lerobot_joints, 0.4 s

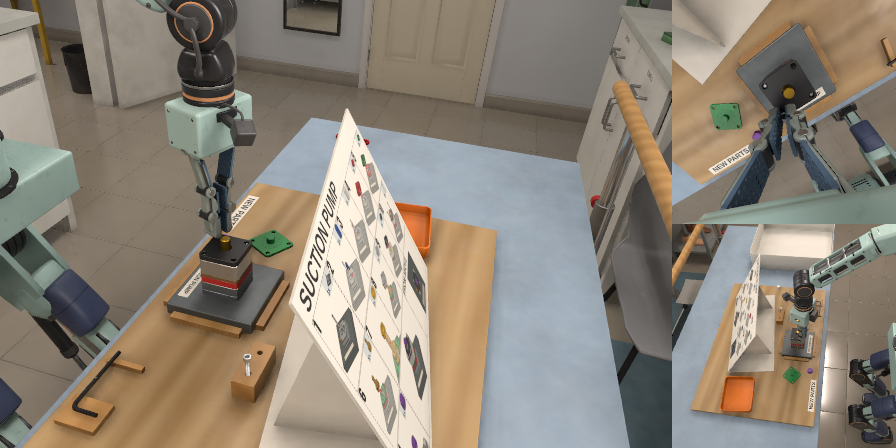R joints 20 16 26 112 -8 54 -151, 457 17 133, 0 1 -100, -34 -94 -1, 8. Torso joints 279. Base. Camera 778 -587 569, -20 82 -54, 96 27 6
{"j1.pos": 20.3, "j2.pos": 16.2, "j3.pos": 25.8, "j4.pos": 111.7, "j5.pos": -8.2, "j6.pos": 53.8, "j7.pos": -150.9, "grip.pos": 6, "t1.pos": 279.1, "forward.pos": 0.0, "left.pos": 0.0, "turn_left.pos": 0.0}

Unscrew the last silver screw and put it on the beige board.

{"j1.pos": 20.5, "j2.pos": 15.2, "j3.pos": 26.0, "j4.pos": 111.0, "j5.pos": -7.6, "j6.pos": 55.5, "j7.pos": -151.6, "grip.pos": 0, "t1.pos": 279.2, "forward.pos": 0.0, "left.pos": 0.0, "turn_left.pos": 0.0}
